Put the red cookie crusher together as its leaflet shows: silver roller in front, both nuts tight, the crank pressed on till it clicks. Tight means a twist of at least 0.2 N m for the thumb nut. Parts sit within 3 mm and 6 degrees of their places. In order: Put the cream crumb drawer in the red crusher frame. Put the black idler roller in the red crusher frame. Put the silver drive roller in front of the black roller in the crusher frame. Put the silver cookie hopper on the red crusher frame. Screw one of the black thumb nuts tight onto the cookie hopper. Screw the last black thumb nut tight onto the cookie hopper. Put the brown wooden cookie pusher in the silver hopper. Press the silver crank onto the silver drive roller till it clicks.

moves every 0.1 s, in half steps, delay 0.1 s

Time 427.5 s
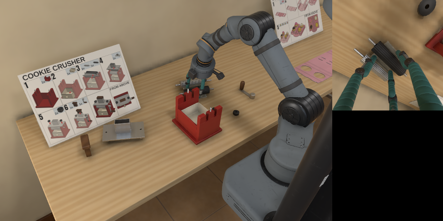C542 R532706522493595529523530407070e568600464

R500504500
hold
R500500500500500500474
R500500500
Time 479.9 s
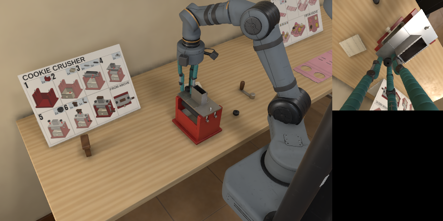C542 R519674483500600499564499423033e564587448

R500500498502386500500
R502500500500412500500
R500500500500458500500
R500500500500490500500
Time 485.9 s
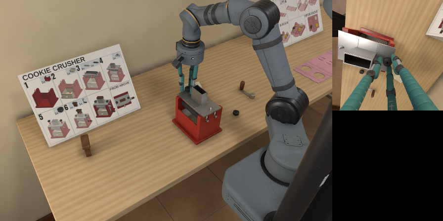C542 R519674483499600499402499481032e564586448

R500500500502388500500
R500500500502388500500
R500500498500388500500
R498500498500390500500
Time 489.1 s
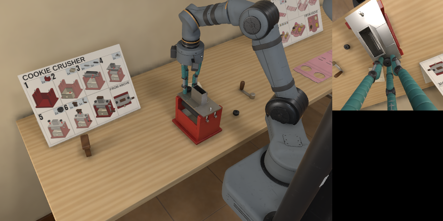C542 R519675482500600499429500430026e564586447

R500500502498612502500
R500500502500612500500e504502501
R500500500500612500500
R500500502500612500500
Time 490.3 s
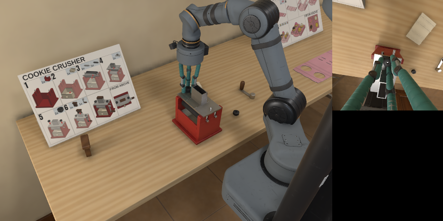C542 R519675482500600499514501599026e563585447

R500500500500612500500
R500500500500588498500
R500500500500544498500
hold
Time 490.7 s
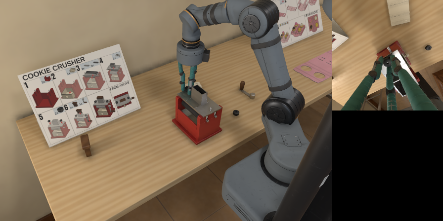C542 R519675482500600500575500566026e563585447

hold
R500500500500500500515
R500500500500500500506
hold
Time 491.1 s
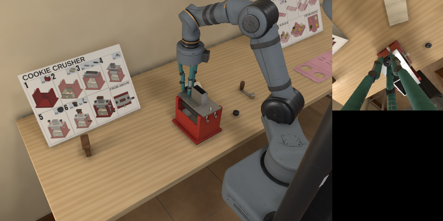C542 R519675482500600500576500565030e563585447

hold
R500500500500492500500
R500500500500456500500
R500500500500416500500
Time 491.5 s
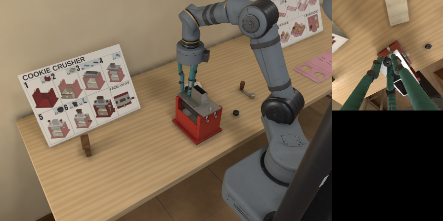C542 R519675482500600500572500570032e563585447

R500500500500398500500
R500500500500396502500
R500500500500396502500
R500500500500394500500
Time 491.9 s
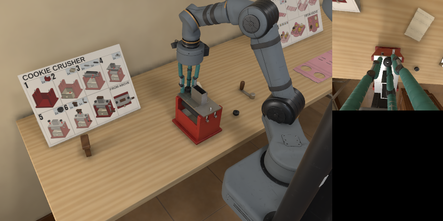C542 R519675482500600499506501600032e563585447

R500500500502394500500
R498500500502394500500
R500500500500394500500e505508505
R500500502500394500500
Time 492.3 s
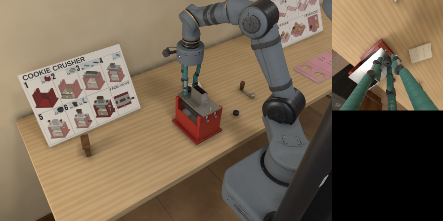C542 R518675482500600500433500575032e563585447

R502500502500396500500
R500500500500394500500
R498500498500394500500
R500500500500396500500
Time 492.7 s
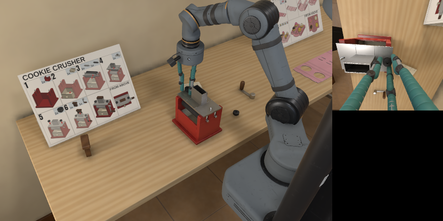C542 R518675482500600499400500505032e564586448

R500500500500396500500
R500500500500396500500
R500500500500394500500
R500500500500396500500
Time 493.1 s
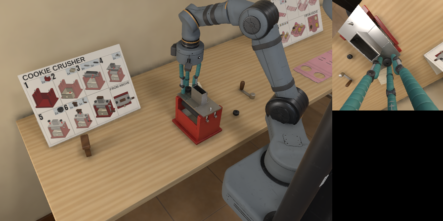C542 R518675482500600499425499434032e564586448

R500500500500396502500
R500500500502394502500
R500500500502394500500
R500500500500394498500
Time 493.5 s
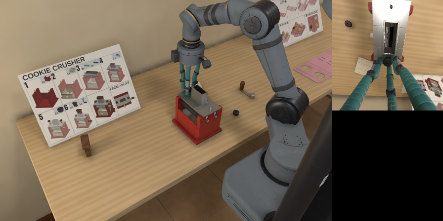C542 R519675482499600500494500400032e564586447

R498500500500396500500
R500500500500396500500e504506501
R502500500502394500500
R502500500502402500500
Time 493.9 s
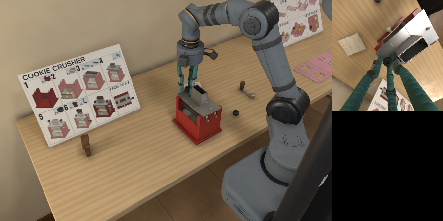C542 R518675482500600499566499425032e564586448

R500500500500438500500
R498500500500478500500
hold
R500500498500500500486
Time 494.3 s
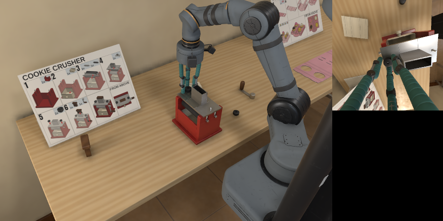C542 R518675482500600499589500454032e564587448

hold
R500500500
hold
hold
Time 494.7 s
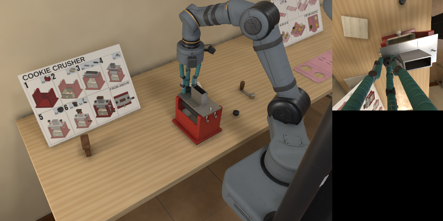C542 R519675482500600499589500454026e564586448

R500500500500500500492
R500500500500508500500
R500500500500546500500
R498500500500588500500
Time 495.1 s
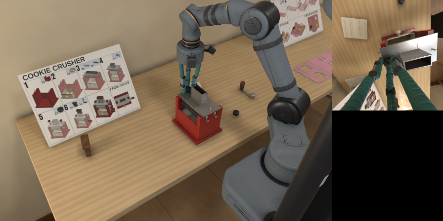C542 R519675482500600499586500449025e564586448

R498500500498608500500
R498500500498612500500
R498500500498612500500
R498500500498612500500e502504502
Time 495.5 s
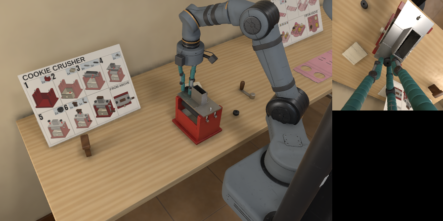C542 R519675482500600499524499403025e564586448

R498500500498612500500
R498500502498612500500
R498500502498612500500
R498500502500612500500
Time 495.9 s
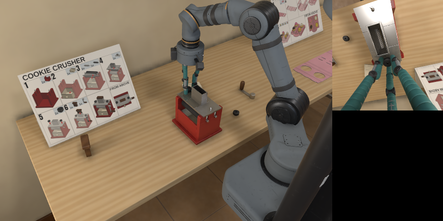C542 R519675482500600499445499416025e564586448

R498500502500612500500
R500500502500612500500
R500500502500612500500
R500500502500612500500e504502501
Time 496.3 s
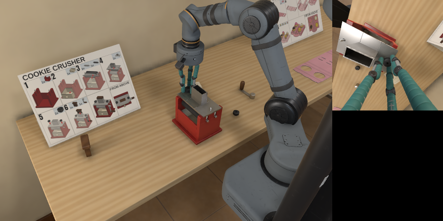C542 R519675482500600499401500484025e563586447

R500500502498612500500
R500500502498610500500
R500500500500612500500
R500500500500614500500
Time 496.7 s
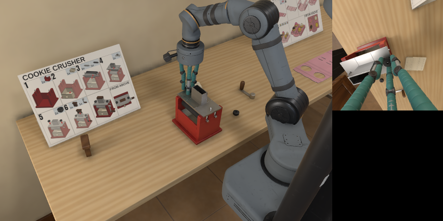C542 R519675482500600499422501562025e564586448

R500500500500612500500
R500500500500610500500
R500500500498612500500
R500500500498606500500
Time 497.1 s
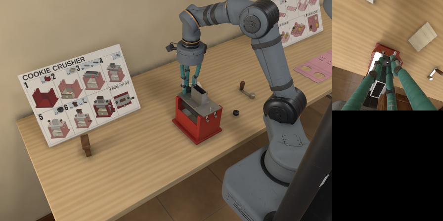C542 R519675482500600500493500600025e563585447

R500500500498568500500
R500500500500528500500
hold
hold
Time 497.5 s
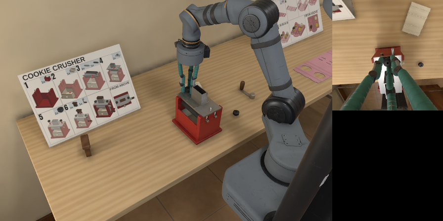C542 R519675482500600499532501595026e563584447

R500500500500502500514
R500500500500502500506
hold
hold
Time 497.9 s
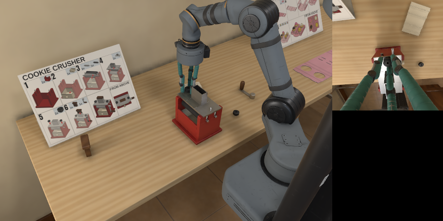C542 R519675482500600499533501595032e563584447

hold
hold
R500478500
R502452500e509498494
R510430502
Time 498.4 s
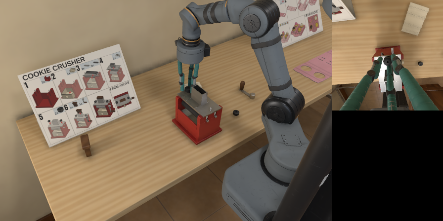C542 R519672482500600499533501594032e563584447

R527424502500500500510
R557458503
R586500507500498498500
R588522506500488498500
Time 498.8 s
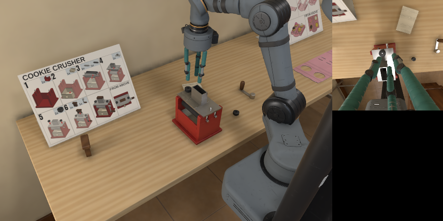C542 R527661483499600500533501594041e569582444

R572526505500478500500
R555526503500470500500
R547526503500466498500
R543524503500464498500
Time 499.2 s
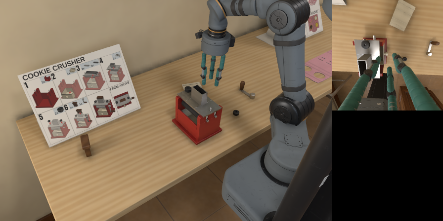C542 R542666484499600500516500599042e580580441

R543526503500462500500
R543528503500464500500
R541528504500464500500
R541528504500464500500
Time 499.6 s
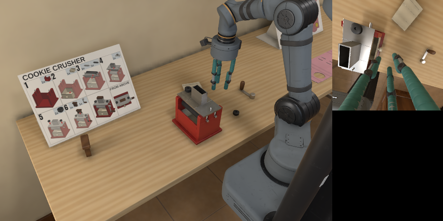C542 R551672485500600499488501599042e586580441

R539530502500464500500
R539532502500464500500
R537534502500464498500
R535534503500466500500
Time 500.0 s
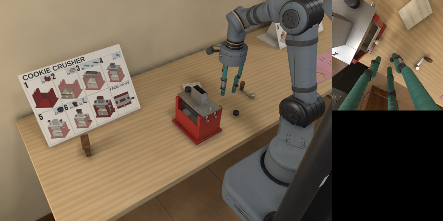C542 R560679485500600499462501592042e590580442

R535536503500464500500
R535536503502464500500
R531538503502464500500
R529540502500464500500
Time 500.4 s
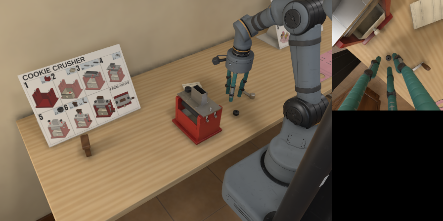C542 R567687486500600499438501579042e592581443

R527542502500464500500
R523544503500464500500
R518544501500466500500
R510538500502470500500
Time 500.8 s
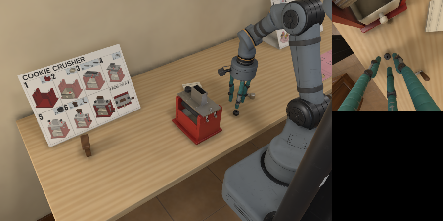C542 R572696486500600499419501559042e593583447

R508532501502476500500
R504522499500484500500
R502514500500490500500
R500506500
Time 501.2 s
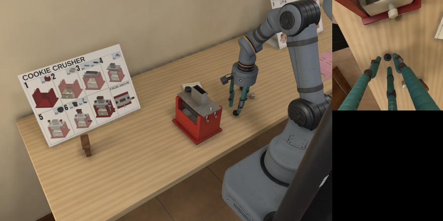C542 R574702486500600499411501545042e593586451

R500502500500498500500
hold
R500500500
hold
hold
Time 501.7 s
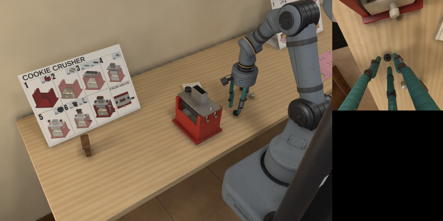C542 R574703486500600499410501544042e592586451

R500512500e503510504
R500524500
R502530500
R500530500
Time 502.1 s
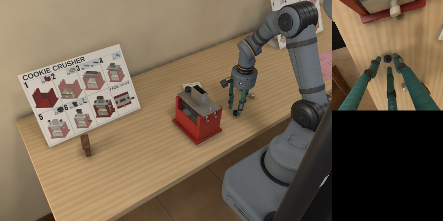C542 R574706486500600499410501544042e592588452

R500524500
R500516500
hold
hold
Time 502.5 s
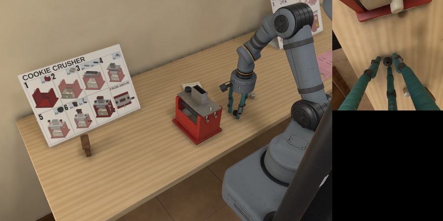C542 R574711486500600499410501544042e591590455

hold
R500500500500500500475
hold
hold
hold
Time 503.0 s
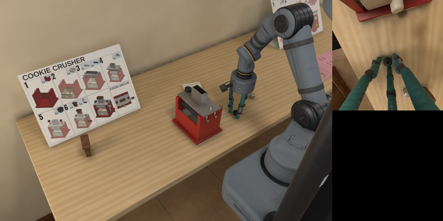C542 R574711486500600499410501544034e591590455

hold
hold
R500490500
R500472500
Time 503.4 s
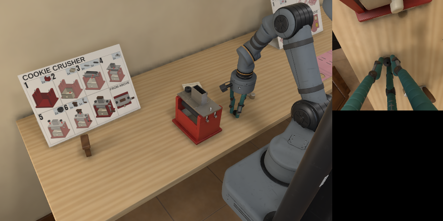C542 R574711486500600499410501544025e591590455

R500462500
R500468500
R500480500
hold
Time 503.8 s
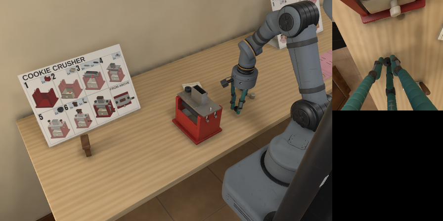C542 R574704486500600500410500544025e593587451

hold
hold
R498482498500492500500
R495460495500482500500
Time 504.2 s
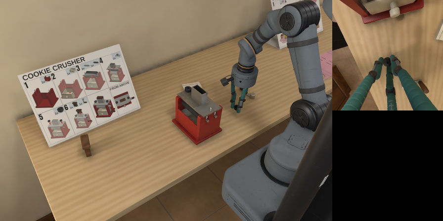C542 R574703486500600499410501544025e593587451

R488440488500474500500
R479430481500466500500
R469430472500462500500
R462434465498462498500
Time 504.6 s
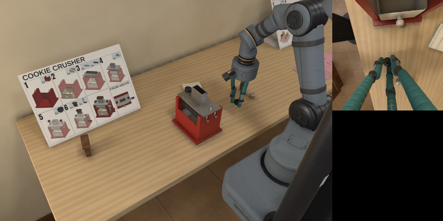C542 R571692484500600500404500526025e595582443

R457438460498462498500
R453442459498462500500
R450448453498462500500
R448452452498462500500
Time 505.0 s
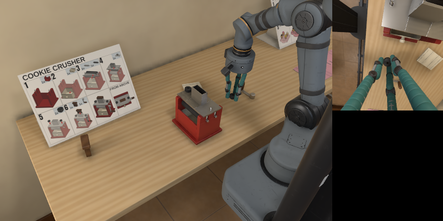C542 R562678476500600500400500498025e596578434

R444458450498462498500
R441462448500460498500
R441470445500460500500
R443478444498464500500
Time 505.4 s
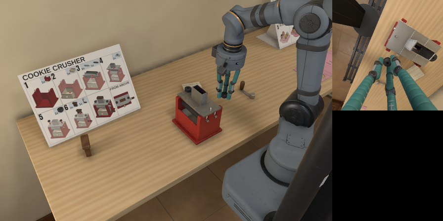C542 R551668465501600500405501470025e594576429

R448492452498468500500
R458508462498472500500
R474518478498480500500
R490518489498490502500
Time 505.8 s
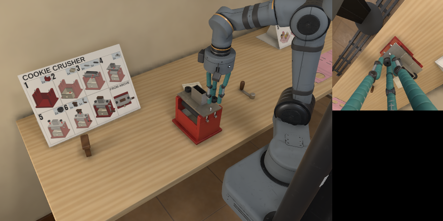C542 R540667455501600500415501447025e590576428

R497510496498496502500
hold
hold
hold
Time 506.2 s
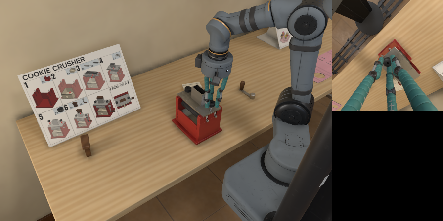C542 R539669454500600499418500443025e588576428

hold
R500506500502500500500
R500512500
R500514500
R500514500
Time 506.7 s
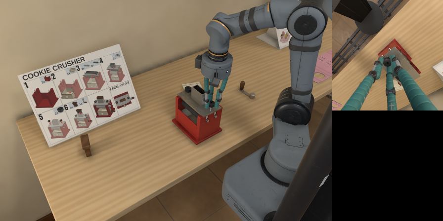C542 R539670454500600500418500443025e588576428

R500512500
R500510500
R500510500
R500508500
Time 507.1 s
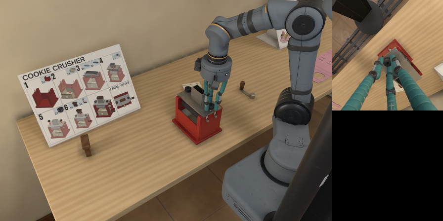C542 R539673454500600500418500443025e587577429

R500504500
hold
hold
R500504500500544502500
R500504500500588502500
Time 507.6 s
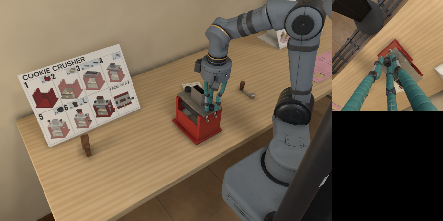C542 R539673454500600500418500443025e587577429

R500504502500606500500
R500504502500606500500
R500504500500608502500
R500504500500608502500
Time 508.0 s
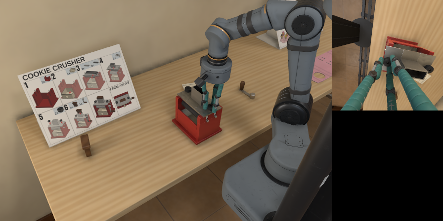C542 R539674454500600500401500510025e587576429

R500504500498608502500e505504503
R500504500498608502500
R500504500500608502500
R500504500500606500500
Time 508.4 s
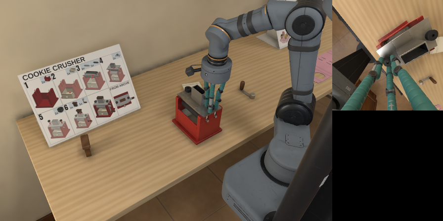C542 R539674454500600500438500578025e587577429

R500504500498608500500
R502504500498610502500
R500504500500610502500
R500504500500600500500
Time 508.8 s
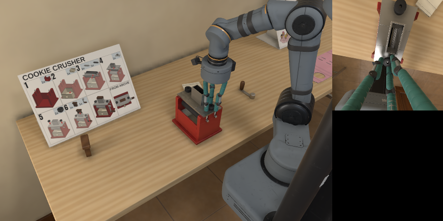C542 R539674454500600500512500599025e587576429

R500502500498564500500
hold
hold
hold
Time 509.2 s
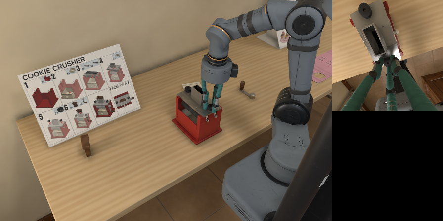C542 R539674454500600500556500583025e587576429

R500502500500500500514
R500502500500500500507
hold
hold
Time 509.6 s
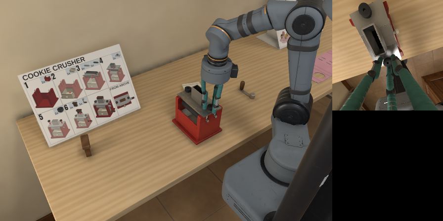C542 R539674454500600501556499583032e587576429

R502500500500478500500
R500500500500436500500
R500500500500406498500
R500500500500396498500
